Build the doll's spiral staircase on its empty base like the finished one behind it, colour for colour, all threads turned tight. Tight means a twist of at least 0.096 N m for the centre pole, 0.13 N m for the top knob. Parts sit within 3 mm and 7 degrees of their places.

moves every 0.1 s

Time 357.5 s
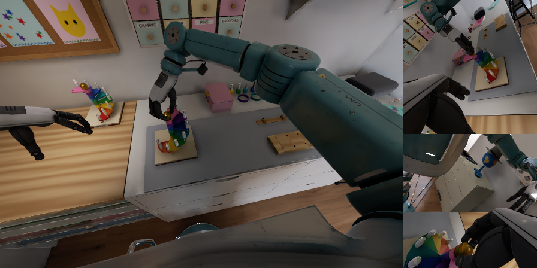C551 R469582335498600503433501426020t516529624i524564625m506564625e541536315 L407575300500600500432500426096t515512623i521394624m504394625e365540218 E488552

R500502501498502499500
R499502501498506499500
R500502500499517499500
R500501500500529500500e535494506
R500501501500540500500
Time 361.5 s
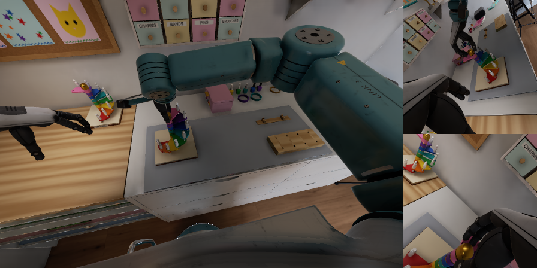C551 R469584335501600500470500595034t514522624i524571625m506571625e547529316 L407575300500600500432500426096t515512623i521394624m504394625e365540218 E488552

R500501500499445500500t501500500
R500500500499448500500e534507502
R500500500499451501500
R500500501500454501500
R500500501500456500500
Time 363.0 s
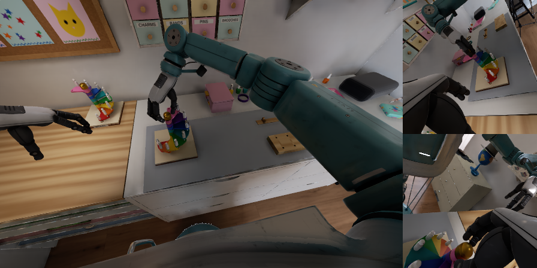C551 R469583335500600500430500429034t515522624i524571625m506571625e540541314 L407575300500600500432500426096t515512623i521394624m504394625e365540218 E488552

hold
hold
Rt500504500i500497500m500496500
R499500500
R499500500500501500500i500497500m500496500
Rt500503500i500497500m500496500
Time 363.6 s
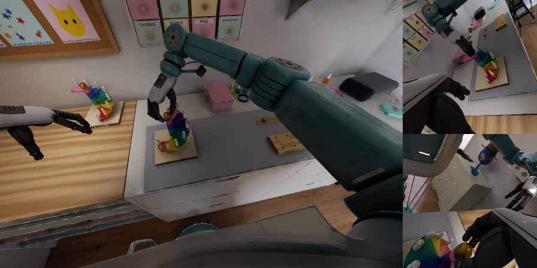C551 R468583335500600500429500429028t515525624i524568625m506568625e540541314 L407575300500600500432500426096t515512623i521394624m504394625e365540218 E488552

R500500500500501500500t500499500i500497500m500496500
R500500500500502500500i500497500m501496500
R500500499500503500500i500497500m501496500
R500500499500506500500t500499500i500497500m500495500
R500500501500525499500i500497500m500495500e528499504
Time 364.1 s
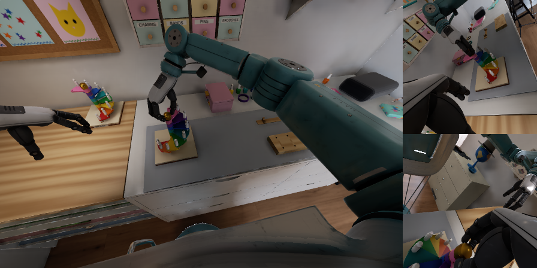C551 R468583335500600501426500433024t515524624i524564625m507561625e543541315 L407575300500600500432500426096t515512623i521394624m504394625e365540218 E488552

R500501501500544499500i500497500m500495500
R501500500500551500500i500497501m500500499
R501500500500549501500i500496500m500500499e537486502
R501500500500547501500t500504500i499500500m500497499
R501500500500545501500t501509499i499498499m499494499
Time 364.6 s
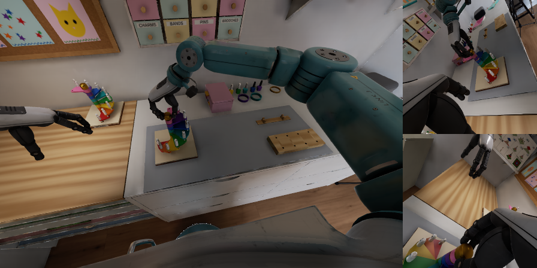C551 R468583335501600500401501511022t515524624i524560625m507561625e561536317 L407575300500600500432500426096t515512623i521394624m504394625e365540218 E488552

R501500500500544501500t501513497i499497498m499491497e504489499
R501500500500546500500t501512497i499495498m499490496
R500500500500548500500t501512497i499494498m500488496
R500500500500551500500t500511497
R500500499500555500500e461493498
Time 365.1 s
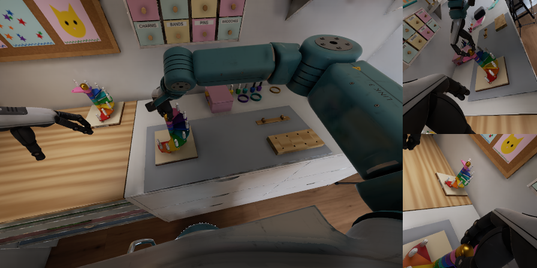C551 R468584335500600500443501582018t515527624i524560625m507561627e556532317 L407576300500600500432500426096t515512623i521394624m504394625e365540218 E488552

R500500499500557500500t500512497
R500500498500557499500
R499500498500557499500e447502487
R499500497500557499500
R499500497500557499500e449507480
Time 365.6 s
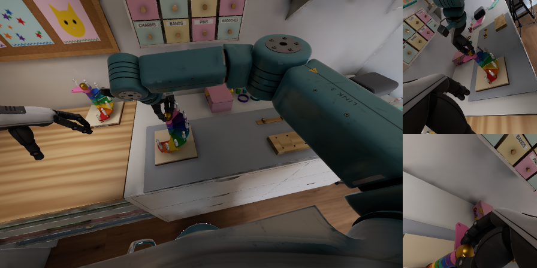C551 R469583336500600500542500591018t514527624i524559625m507561627e531532311 L407575300500600500432500426096t515512623i521394624m504394625e365540218 E488552

R499500497499556500500e451502477
R498500497499540500500t502512497i499496499m498489495e465496480
R497500497500518500500
hold
hold
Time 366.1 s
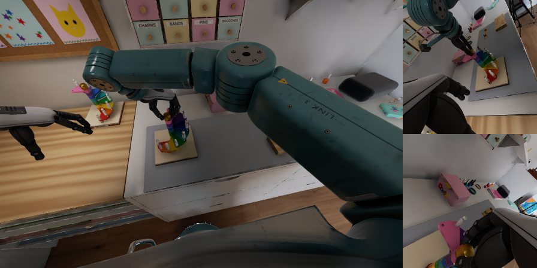C551 R469584336500600501585500553018t515527624i523560625m506561627e517532304 L407575300500600500432500426096t515512623i521394624m504394625e365540218 E488552

R497500497499499500500t501510498
Rt500505499i500498499m500495498
R498500498499498500500t500499500i500501500m501500500
Rt500499500m500501500
R498500498499497500500t500498500i500501500m500501500
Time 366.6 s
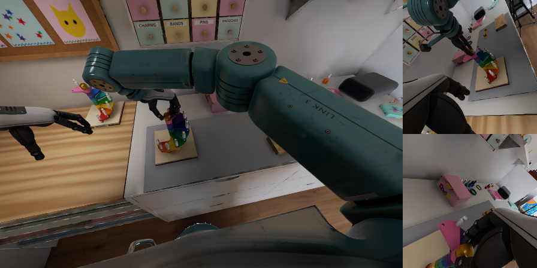C551 R469584336500600501584499554022t516526624i524562625m506563627e517532305 L407575300500600500432500426096t515512623i521394624m504394625e365540218 E488552

R498500498499492500500t500497500i500502500m499501500
R498501499499473500500t500496500i500503500m500503500
R499501499499455500500t500494500i500509499m500510498
R500500499499446500500t500496500i500509499m500510497e545485519
R500500499499444500500t500499500i500506500m500508498
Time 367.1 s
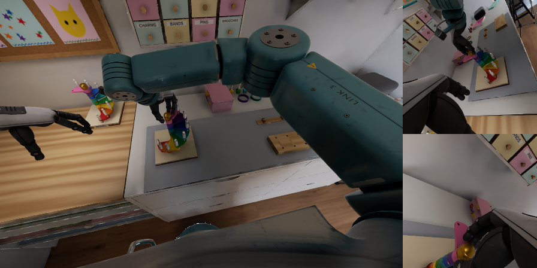C551 R468584335500600500531500595037t515521624i524572625m506573625e530528311 L407575300500600500432500426096t515512623i521394624m504394625e365540218 E488552

R500500499499443500500i500501501m500501500
R500500499499444500500m501498500e551498511
R501500500499444500500i500499500
R500500500500445500500m500498500
R500500500500449501500e536505502
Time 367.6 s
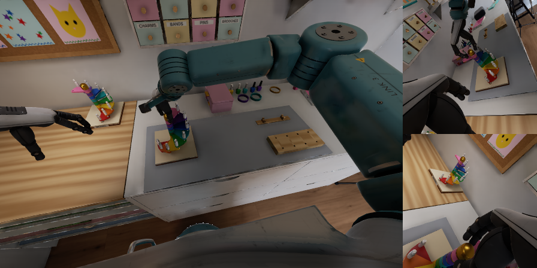C551 R468584335501600501435500576036t515521624i524572625m506572625e555528316 L407576300500600500432500426096t515512623i521394624m504394625e365540218 E488552

R500500500499453501500e525500500
R500500501499455500500
R499499501499457500500
R499500501500458500500
R500500501500456501500e487532502
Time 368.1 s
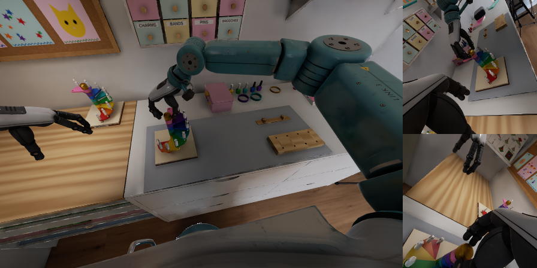C551 R468583335501600501400501506035t515521624i524572625m506572625e562532317 L407575300500600500432500426096t515512623i521394624m504394625e365540218 E488552

R500500500500453500500e475537500
R500501500500450500500
R500501500500447500500
R500500499500456500500
R500500499501476500500
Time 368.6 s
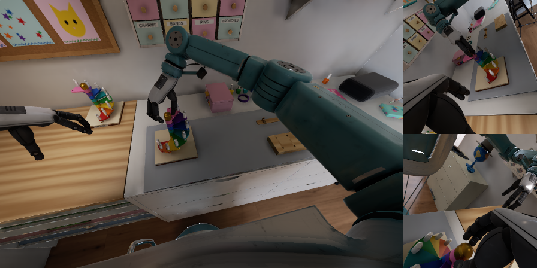C551 R469584335500600499428499430035t515521624i524572625m506572625e542542315 L407575300500600500432500426096t515512623i521394624m504394625e366540218 E488552

hold
hold
hold
Rt500504500i500495500m500495500
R501500501500501500500
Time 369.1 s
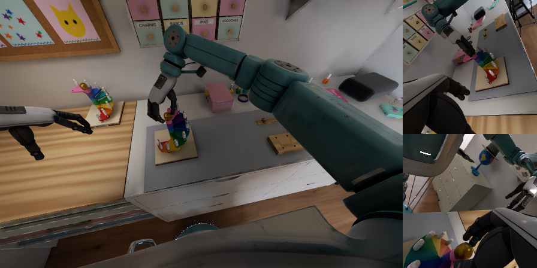C551 R469584335500600501430500429031t515523624i524569625m506569625e540542314 L407575300500600500432500426096t515512623i521394624m504394625e365540218 E488552

Ri500495500m500495500
R501500500500501500500t500503500i500495500m500495500
R500500500500501500500t500503500i500495500m500495500
R500500500500501500500t500503500i500495500m500495500
R500500500500501500500t499504500i500497500m500495500
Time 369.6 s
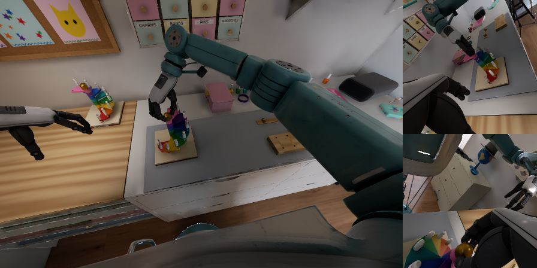C551 R469583335500600500429500430021t516526624i524563626m506563625e541542315 L407575300500600500432500426096t515512623i521394624m504394625e365540218 E488552

R500500500500502500500t499500500i500499500m501500500
R500500500500503500500t500505499i499497499m500498499
R500501500500507500500t501510497i499495498m500496497
R500501501500525500500t502513497i499494498m499494498e529501505
R500500501500544500500m500495498
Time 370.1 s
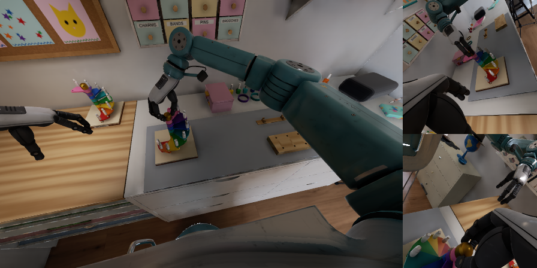C551 R469584335501600501413501451019t515528624i524562625m506561625e547543316 L407575300500600500432500426096t515512623i521394624m504394625e365540218 E488552

R501500500500550500500t501513497i499493498m500494498
R500500500500549500500t501512497
R500500500500547501500
R500500499500545501500
R500500499500545500500
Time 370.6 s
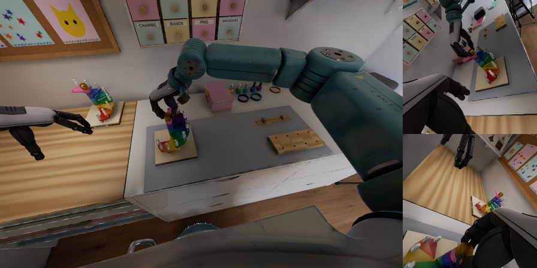C551 R469584335501600501406501535019t514528624i524562625m507562625e563537317 L407575300500600500432500426096t515512623i521394624m504394625e365540218 E488552

R500500499499548500500
R500500499500551500500
R499500499500554500500
R499500500500556500500t503512497
R499500500500557500500
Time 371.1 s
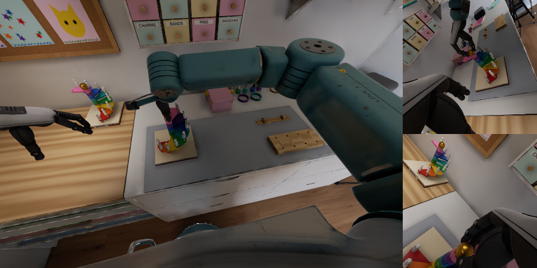C551 R469584335500600499475501597019t514528624i524562625m507562625e551533316 L407575300500600500432500426096t515512623i521394624m504394625e365540218 E488552

R499500499500557499500e449500491
R499500499500557499500e446495486
R499500499500557499500
R499500499500557499500e449498479
R499500499500555499500t504513497e452495476
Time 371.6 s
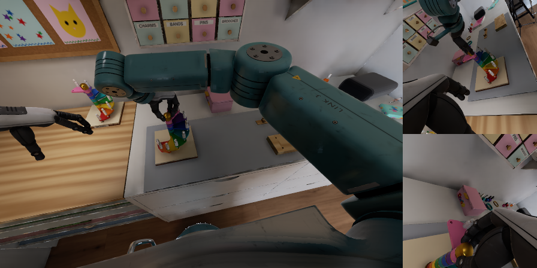C551 R469584335500600500570501571019t514528624i524562625m507562625e525533309 L407575300500600500432500426096t515512623i521394624m504394625e365540218 E488552

R499499499500536499500
R499499499500515500500
hold
hold
Rt504510497i499495498m499495498
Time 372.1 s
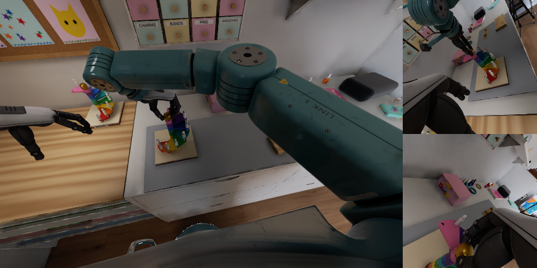C551 R469584335500600500585500553019t515528624i524562625m507562625e518532305 L407575300500600500432500426096t515512623i521394624m504394625e365540218 E488552

R499500500499499500500t501504499i500498499m500498499
Rt500499500i500501500m500501500
R499500500499498500500t500499500
R499500499499497500500t500498500i500502500m500502500
R499500499499492499500t500498500i500502500m500502500
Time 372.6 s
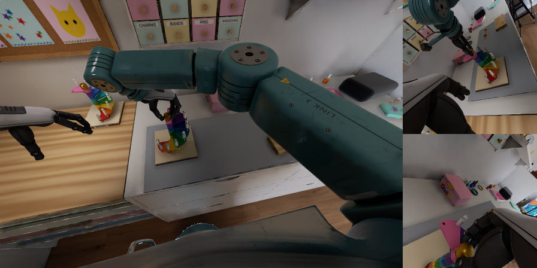C551 R469584335500600500582500557023t515526624i524564625m506564625e519532305 L407575300500600500432500426096t515512623i521394624m504394625e365540218 E488552

R499500500499474499500t500495500i500506500m500506500e519489509
R500500500500455500500i500507500m500509500
R501500500500446500500m500509499
R501500499499444500500m500504500
R500500499499444500500m501500500e550494514
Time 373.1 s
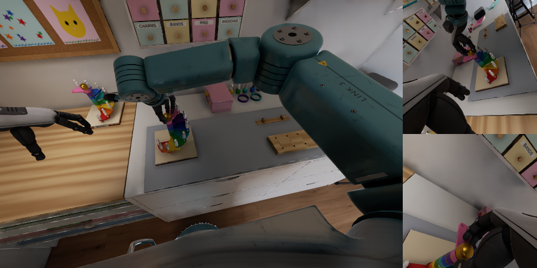C551 R469584335501600500510500599036t514522624i524572625m506574625e536528313 L407576300500600500432500426096t515512623i521394624m504394625e365540218 E488552

R500500499499444500500t501500500m500498500
R500500500499444500500e548500507
R500500500500445501500
R500500500500449501500
R500500500499453500500e523502500
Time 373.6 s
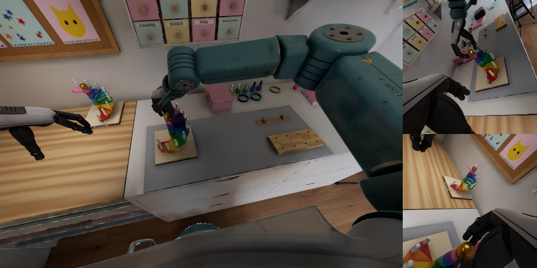C551 R469584335501600500423500563035t515522624i524572625m506572625e559528316 L407575300500600500432500426096t515512623i521394624m504394625e365540218 E488552

R499500501499455500500
R499499501500457501500
R500500501500458501500
R500500501500456500500e488531501
R499500500500453500500e474535500
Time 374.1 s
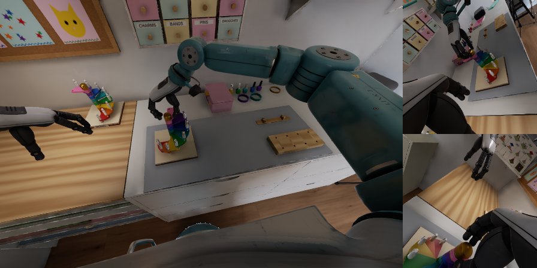C551 R469584335500600500401500488035t515522624i524572625m506572625e561537317 L407575300500600500432500426096t515512623i521394624m504394625e365540218 E488552

R500501499500450500500
R500501500500447500500
R500500500501456500500
R499500499501476500500
hold
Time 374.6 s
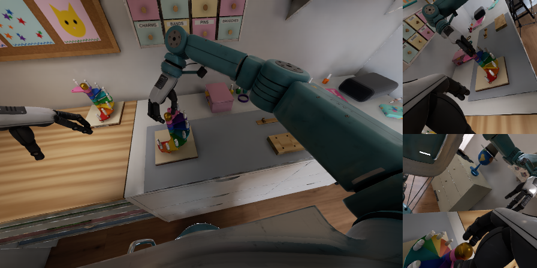C551 R469584335499600500430500428035t515522624i524572625m506572625e541542314 L407575300500600500432500426096t515512623i521394624m504394625e365540218 E488552

hold
hold
Rt500504500i500495500m500496500
R500500500500501500500
R500500500t500504500i500495500m500496500
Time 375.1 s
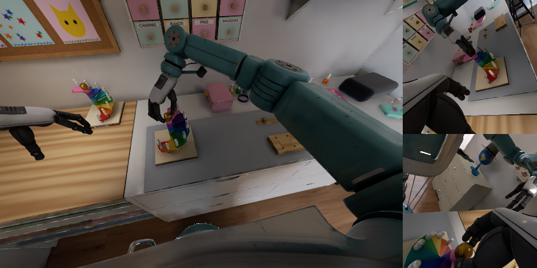C551 R469584335500600501430500429030t515524624i524568625m506569625e540542314 L407575300500600500432500426096t515512623i521394624m504394625e365540218 E488552

R500500500500501500500t500504500i499495500m500496500
Ri500495500m500496500
R500500500500501500500t500504500i500495500m500496500
R500500500500502500500t500499500i500499500m500496500
Rm500496500
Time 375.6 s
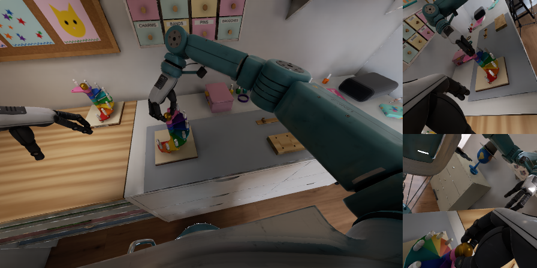C551 R469584335500600500428500430022t515527624i524564626m506563625e541542315 L407575300500600500432500426096t515512623i521394624m504394625e365540218 E488552

R500500500500502500500m500496500
R500500500500507500500t500503500i500498500m500500499
R500501501500525499500t500508499i499496499m500499499
R501501501500544499500e546500506
R501500500500550501500m500498500
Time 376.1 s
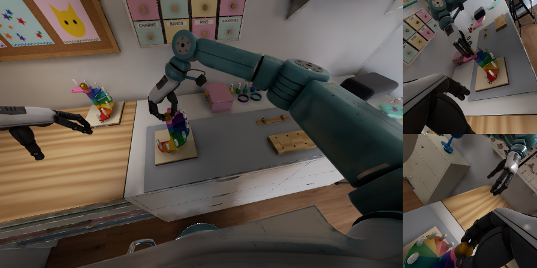C551 R469584335501600501405501468020t514528624i524563626m506562625e552542316 L407575300500600500432500426096t515512623i521394624m504394625e365540218 E488552

R500500499500549501500t502507498i499495498m500497499
R500500499500547501500t503508498m500496498
R500500499500546501500t503509497i499494498m500496498
R500500499500546500500t503511497m500496498
R499500499500548500500t503512497i499493498m500495498
